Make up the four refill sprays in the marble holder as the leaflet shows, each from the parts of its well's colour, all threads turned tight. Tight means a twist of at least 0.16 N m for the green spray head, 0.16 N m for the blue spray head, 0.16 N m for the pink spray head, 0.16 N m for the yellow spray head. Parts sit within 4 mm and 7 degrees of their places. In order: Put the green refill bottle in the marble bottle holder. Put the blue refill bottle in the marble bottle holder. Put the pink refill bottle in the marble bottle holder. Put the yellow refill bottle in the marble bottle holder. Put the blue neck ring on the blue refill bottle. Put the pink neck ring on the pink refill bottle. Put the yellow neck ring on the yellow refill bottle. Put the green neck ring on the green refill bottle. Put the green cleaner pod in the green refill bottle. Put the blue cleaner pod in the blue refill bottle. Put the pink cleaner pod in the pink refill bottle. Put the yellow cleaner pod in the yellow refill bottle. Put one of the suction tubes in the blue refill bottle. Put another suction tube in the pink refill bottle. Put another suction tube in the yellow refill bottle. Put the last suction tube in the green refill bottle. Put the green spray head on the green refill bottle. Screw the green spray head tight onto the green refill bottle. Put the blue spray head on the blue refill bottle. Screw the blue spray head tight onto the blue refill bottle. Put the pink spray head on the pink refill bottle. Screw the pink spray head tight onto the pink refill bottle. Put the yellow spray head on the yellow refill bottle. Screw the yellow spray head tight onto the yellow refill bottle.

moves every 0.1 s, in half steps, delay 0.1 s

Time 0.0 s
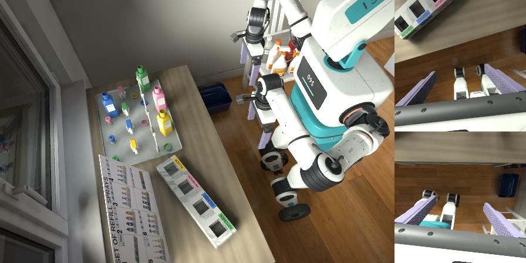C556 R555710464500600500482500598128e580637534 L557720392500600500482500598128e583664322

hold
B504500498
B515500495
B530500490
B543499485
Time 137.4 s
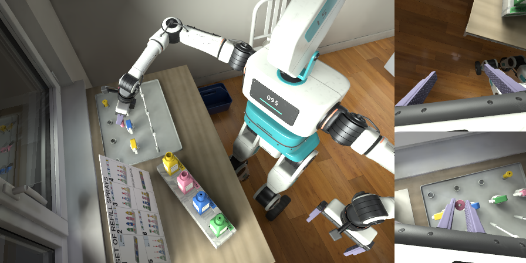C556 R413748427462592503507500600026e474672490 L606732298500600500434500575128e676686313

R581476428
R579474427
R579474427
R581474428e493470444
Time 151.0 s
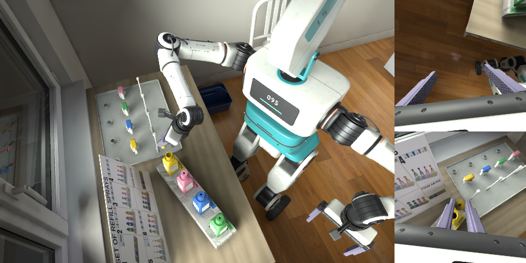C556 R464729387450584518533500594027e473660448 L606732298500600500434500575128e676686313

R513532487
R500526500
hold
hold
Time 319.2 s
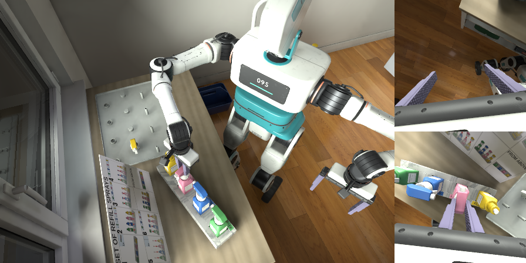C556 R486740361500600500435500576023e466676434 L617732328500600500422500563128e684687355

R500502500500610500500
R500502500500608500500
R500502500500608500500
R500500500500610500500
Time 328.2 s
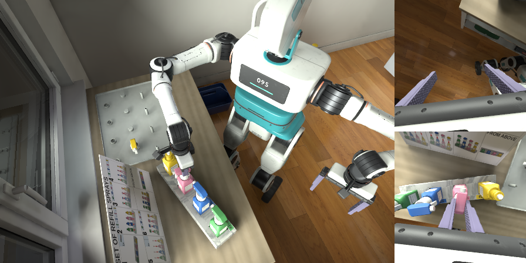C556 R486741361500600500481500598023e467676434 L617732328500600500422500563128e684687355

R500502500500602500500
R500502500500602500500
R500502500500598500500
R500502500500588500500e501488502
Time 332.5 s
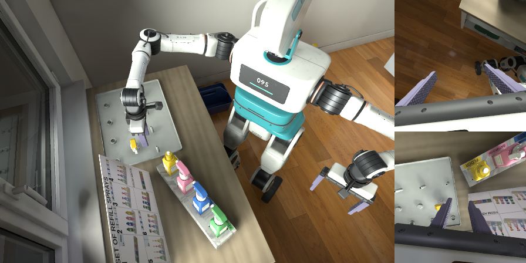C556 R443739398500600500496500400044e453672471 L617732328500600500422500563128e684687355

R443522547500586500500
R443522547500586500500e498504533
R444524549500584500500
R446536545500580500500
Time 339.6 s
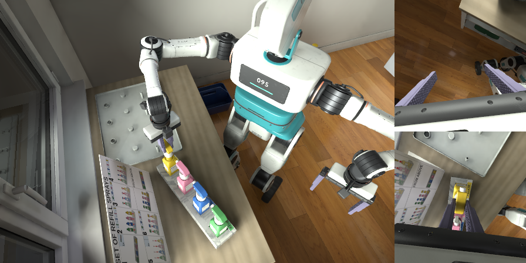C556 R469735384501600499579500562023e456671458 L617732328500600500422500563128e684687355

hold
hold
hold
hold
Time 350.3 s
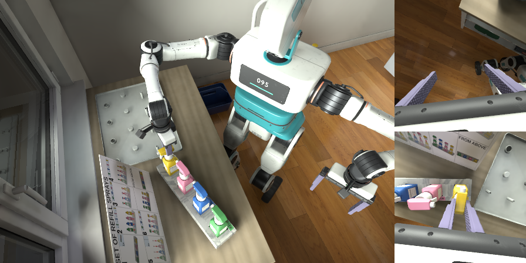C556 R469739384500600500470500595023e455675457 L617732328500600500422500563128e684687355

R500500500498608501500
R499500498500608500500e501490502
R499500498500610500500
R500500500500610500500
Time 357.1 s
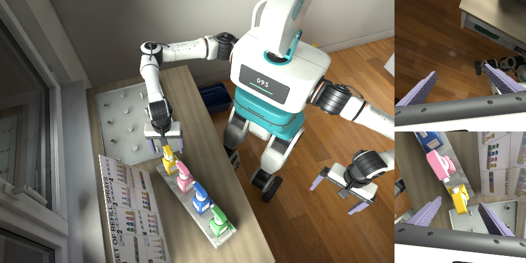C556 R469740383500600500400500498100e455677457 L617732328500600500422500563128e684687355

R500500500500500500460
R500500500500500500460
hold
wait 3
R500500500500500500460
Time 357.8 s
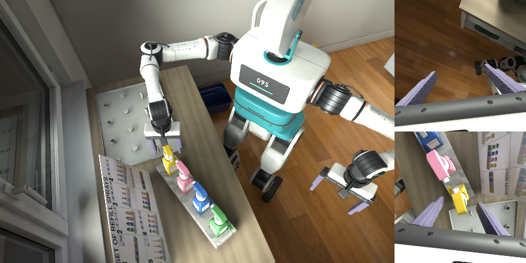C556 R469740383500600500400500498066e455677457 L617732328500600500422500563128e684687355

R500500500500500500460
R500500500500500500460
R500500500500500500460
R500500500500500500460
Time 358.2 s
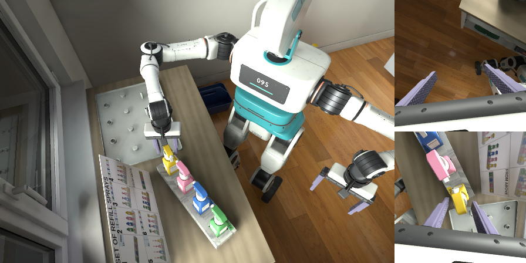C556 R469740383500600500400500498050e455677457 L617732328500600500422500563128e684687355

R500500500500500500461
hold
hold
hold
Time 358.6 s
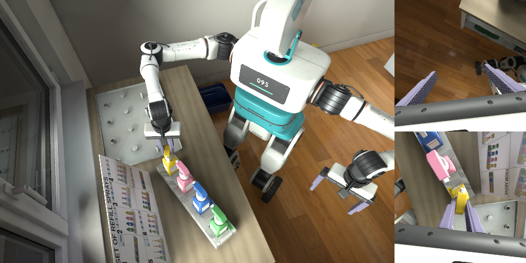C556 R469740383500600500400500498024e455677457 L617732328500600500422500563128e684687355

hold
hold
R500500500500526500500
R500500500500570500500
R500502500500598500500
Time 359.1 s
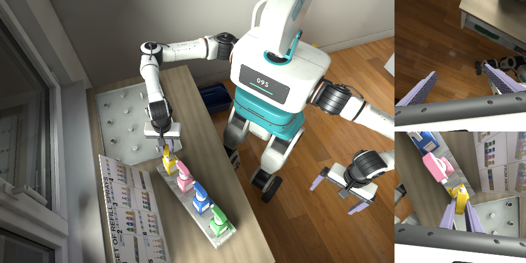C556 R469740383500600500401500513023e455677457 L617732328500600500422500563128e684687355

R500502500500608500500
R500502500500610500500
R500502500500610500500e502492499
R500502500500608500500
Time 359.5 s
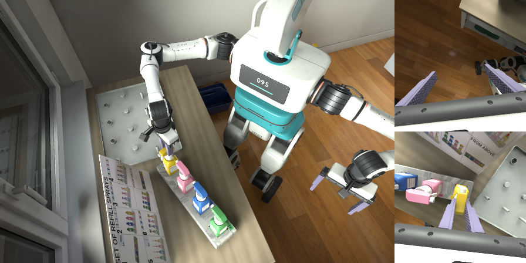C556 R469740383500600500442500581023e455677457 L617732328500600500422500563128e684687355

R502502499500608500500
R502502499500610500500
R502502499499610498500
R500502500499610498500e500492503
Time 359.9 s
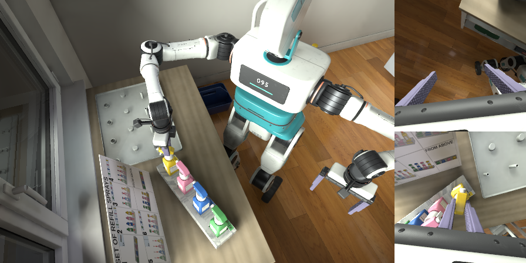C556 R469740384500600500521500598023e455675457 L617732328500600500422500563128e684687355

R502502499500610500500
R502502499498608501500
R500502497497608500500
R499502498499610498500
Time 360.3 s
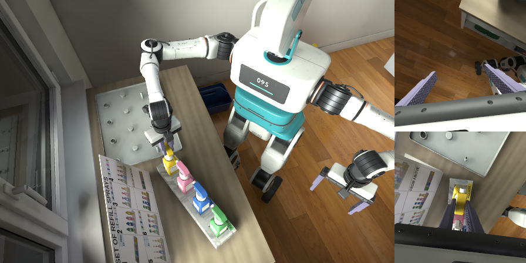C556 R469740384500600500591500541023e455674457 L617732328500600500422500563128e684687355

R499502498500610500500e501490502
R500502497498610501500
R500502497498610501500
R499502498498610501500
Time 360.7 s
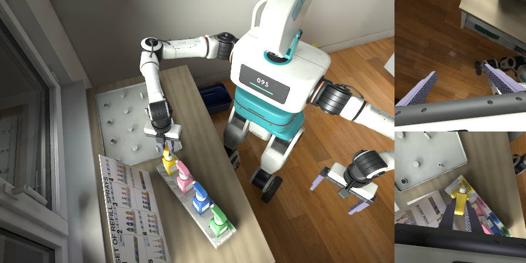C556 R469740384500600501595500469023e456672457 L617732328500600500422500563128e684687355

R499502498498610501500
R499502498498608501500e501490502
R499502498498608501500
R499502498498610501500
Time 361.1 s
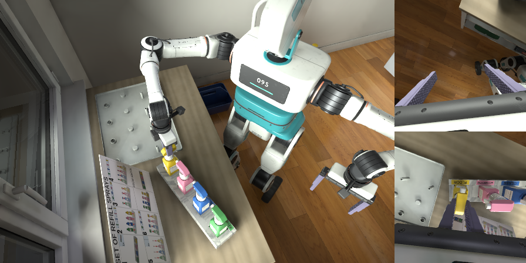C556 R469740384500600500541500409023e456671457 L617732328500600500422500563128e684687355

R499502498498610501500
R499502498500610500500
R499502498500610500500e503486500
R499502498500608500500
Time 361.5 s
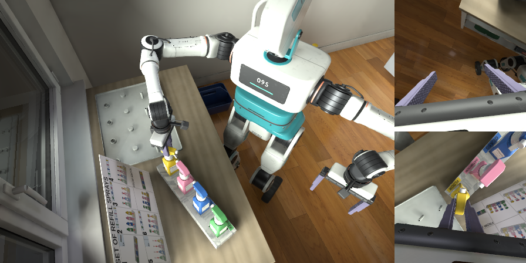C556 R469741383500600500459500409023e456670457 L617732328500600500422500563128e684687355

R500502500500608500500
R498502501500586500500
R498500501500540500500
R500500500500510500500
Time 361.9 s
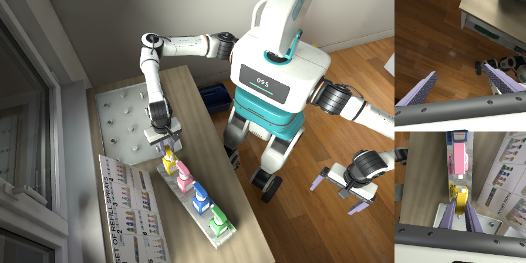C556 R469741383500600500411500455023e457668457 L617732328500600500422500563128e684687355

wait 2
R500500500500500500540
R500500500500500500540
R500500500500500500540
R500500500500500500540
R500500500500500500540
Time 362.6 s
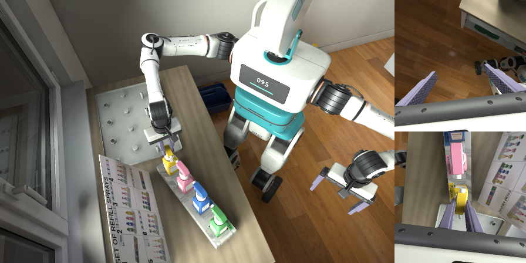C556 R469741383500600500410500456023e457668458 L617732328500600500422500563128e684687355

R500500500500500500540
R500500500500500500539
hold
hold
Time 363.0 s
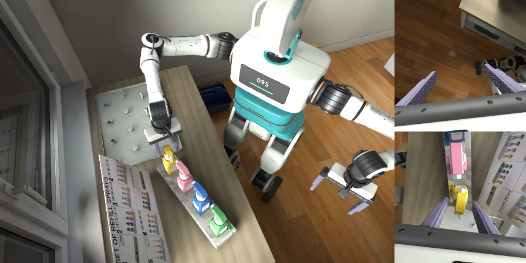C556 R469741383500600500410500457084e457668458 L617732328500600500422500563128e684687355

hold
R500500500500474500500
R500500500500430500500
R500502500500400500500
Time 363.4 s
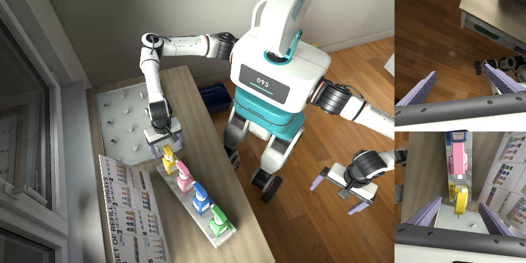C556 R469741383500600500414500449100e457668458 L617732328500600500422500563128e684687355

R500502500500392500500
R498500501500392500500e500502500
R498500501500392500500
R500498500498390501500
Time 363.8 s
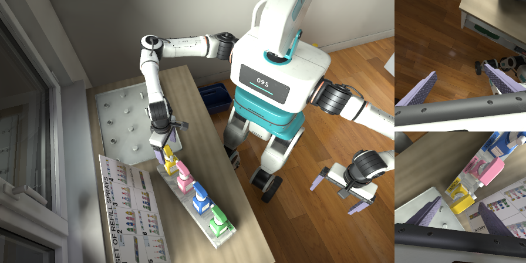C556 R469741384500600500475500403100e456670458 L617732328500600500422500563128e684687355

R500500500498390501500
R500500500500390500500
R500500500500390500500
R500500500500392500500
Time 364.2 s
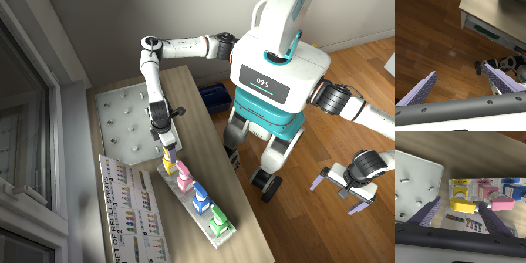C556 R469741384500600500564500423100e456672458 L617732328500600500422500563128e684687355

R500500500500392500500e500500500
R499500498500392500500
R499500498500390500500
R500500500500390500500
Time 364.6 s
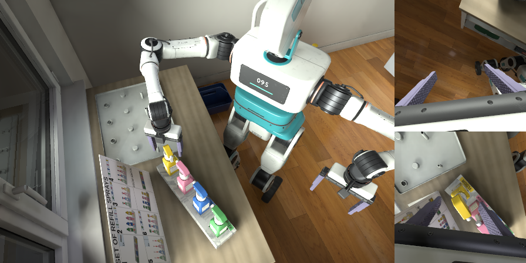C556 R469741384500600500599500485100e456673458 L617732328500600500422500563128e684687355

R500500500500392500500
R500500500500392500500
R500500500500390500500e500500500
R500500500500390500500
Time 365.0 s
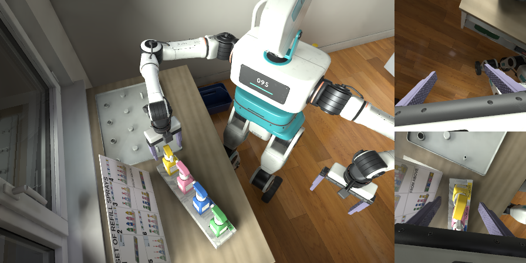C556 R469741383500600500577500563100e455675457 L617732328500600500422500563128e684687355

R500500500500392500500
R500502500500392500500
R500500500500390500500
R500500500500390500500
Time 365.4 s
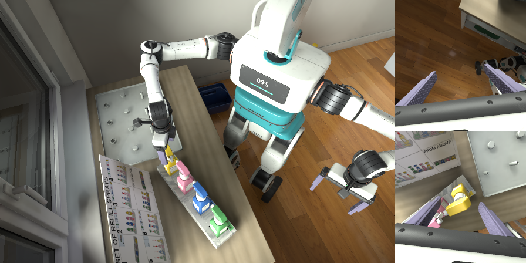C556 R469741383500600500505500600100e455676457 L617732328500600500422500563128e684687355

R500500500500392500500e500500500
R500500500500392500500
R500500500501390502500
R500500500501390502500
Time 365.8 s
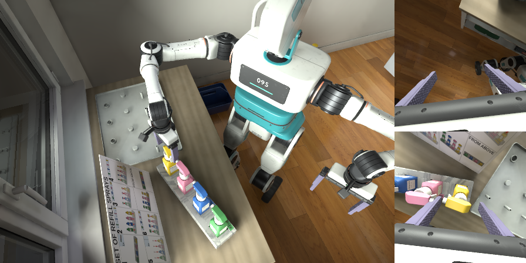C556 R469741383500600500429500570100e455676457 L617732328500600500422500563128e684687355

R500500500500392500500
R500500500500416500500
R500500500500460500500
hold
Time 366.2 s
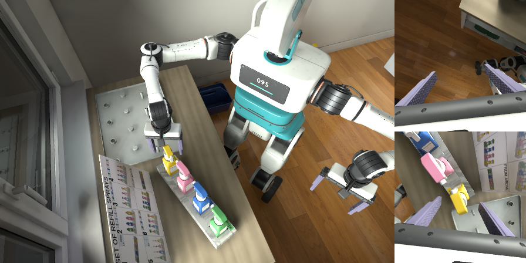C556 R469741383500600500400500502100e455678457 L617732328500600500422500563128e684687355

hold
R500500500500500500460
R500500500500500500460
R500500500500500500460
hold
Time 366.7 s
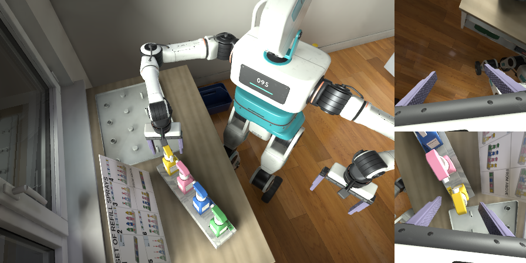C556 R469741383500600500400500497097e455678457 L617732328500600500422500563128e684687355

R500500500500500500460
R500500500500502500460
R500500500500502500460
R500500500500500500460
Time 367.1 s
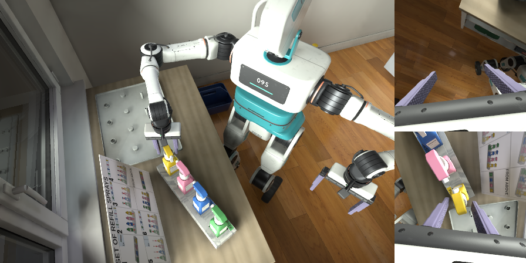C556 R469741383500600500400500498059e455678457 L617732328500600500422500563128e684687355

R500500500500500500460
R500500500500500500490
R498500501500500500490
R498500501500500500490
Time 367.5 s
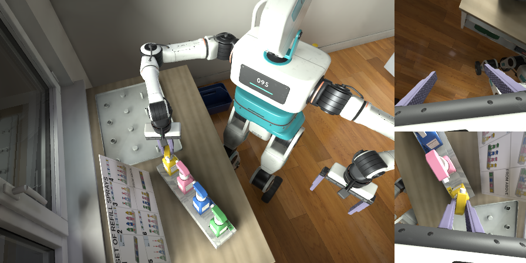C556 R469741383500600500400500498024e455678457 L617732328500600500422500563128e684687355

R500500500500506500490
R500502500500540500500e502490499
R500502500500578500500
R501502502500596500500
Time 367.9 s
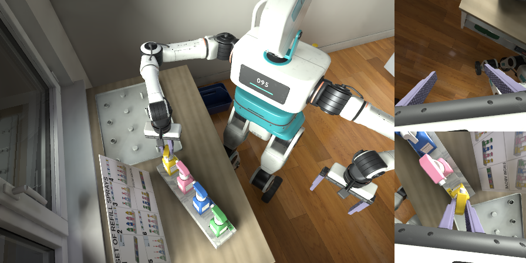C556 R469741383500600500402500519023e455677457 L617732328500600500422500563128e684687355

R501502502500598500500
R500502500500598500500
R500502500499598498500
R500502500499598498500
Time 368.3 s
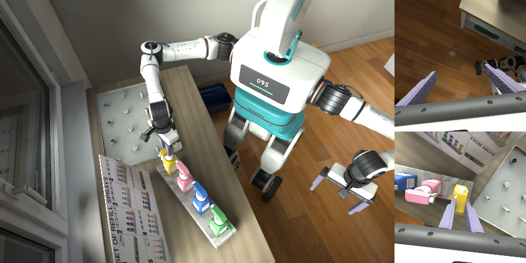C556 R469741384499600500441500581023e455676457 L617732328500600500422500563128e684687355

R500502500499598498500
R502502499499598498500e502490496
R502502499499598498500
R502502499499596498500
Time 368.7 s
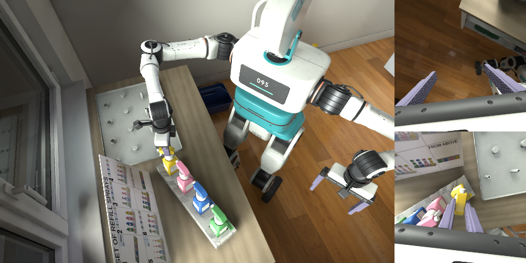C556 R469741384499600500521500598023e455675458 L617732328500600500422500563128e684687355

R502502499499596498500
R502502499499588498500
R502502499499574498500
R502502499499556498500
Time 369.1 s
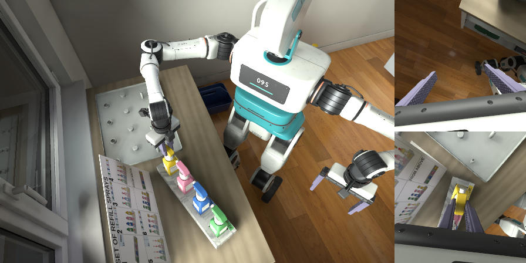C556 R469741384500600500576500565023e455675457 L617732328500600500422500563128e684687355

R500502497500540500500
R500502497500522500500
hold
hold
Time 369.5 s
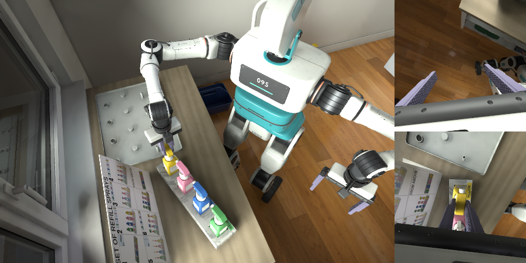C556 R469741384499600500586500552023e455675457 L617732328500600500422500563128e684687355

R499502498499492498500
R499502498499480498500
R502502499500482500500
hold
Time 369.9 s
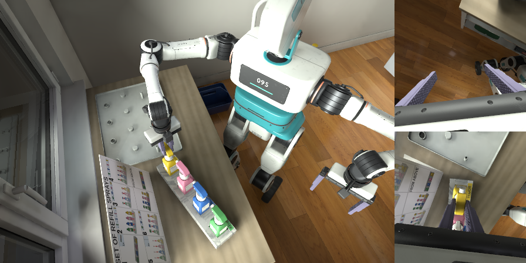C556 R468741384500600500581500558023e455675458 L617732328500600500422500563128e684687355

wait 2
R502502499499498498540
R502502499500498500540
R502502499500498500540
R500502500499498498540
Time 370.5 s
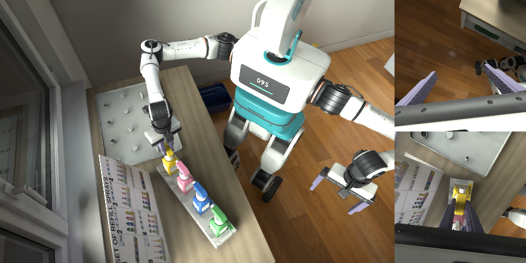C556 R469741384499600500580501560023e455675457 L617732328500600500422500563128e684687355

R500502500499498498540
R500500500500500500531
hold
hold
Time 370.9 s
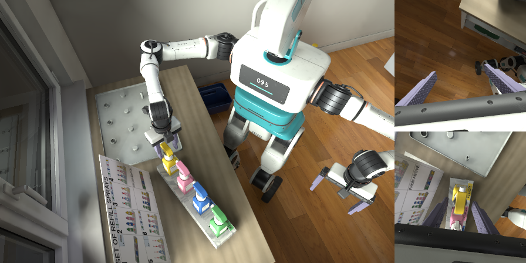C556 R469741384499600500580500560063e455675458 L617732328500600500422500563128e684687355

hold
hold
R500486500
R500460500e504474499
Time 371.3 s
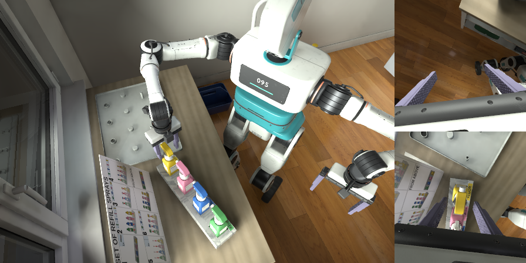C556 R469741384499600500580500560071e455675458 L617732328500600500422500563128e684687355

R495438507
R488428517
R475440536
R461464556
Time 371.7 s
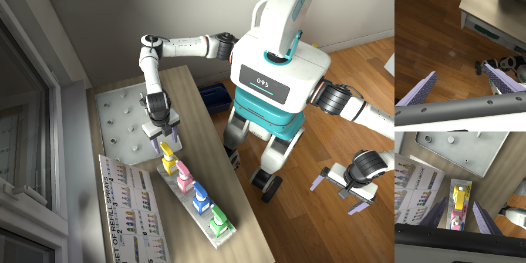C556 R468729385499600500580501560071e456669459 L617732328500600500422500563128e684687355

R452482568
R451488572
R456490563
R467492548
